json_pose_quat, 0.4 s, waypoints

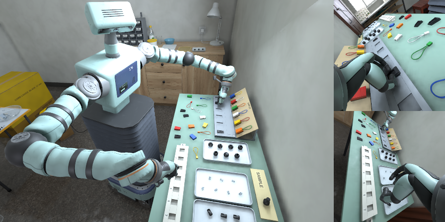R 502 -360 163, 1 0 -100, 50 87 1, 15, tips 14 20 91, 14 59 91, 5 36 62. L 543 329 19, -22 -1 -98, -26 97 4, 5, tips 15 -26 91, 16 -50 91, 5 -37 57. Base. Camera 659 -618 688, -37 69 -62, 90 42 -6
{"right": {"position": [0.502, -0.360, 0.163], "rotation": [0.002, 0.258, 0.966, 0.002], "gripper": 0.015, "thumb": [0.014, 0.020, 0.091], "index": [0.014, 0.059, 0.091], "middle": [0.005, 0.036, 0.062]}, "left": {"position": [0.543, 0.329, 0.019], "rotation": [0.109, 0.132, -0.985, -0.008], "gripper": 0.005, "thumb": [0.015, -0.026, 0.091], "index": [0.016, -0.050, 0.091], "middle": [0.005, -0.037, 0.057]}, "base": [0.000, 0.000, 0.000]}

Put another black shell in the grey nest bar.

{"right": {"thumb": [0.014, 0.019, 0.091]}, "left": {"position": [0.548, 0.330, 0.018], "rotation": [0.105, 0.132, -0.986, -0.008], "gripper": 0.000, "thumb": [0.015, -0.029, 0.090], "index": [0.016, -0.047, 0.090], "middle": [0.005, -0.037, 0.058]}}
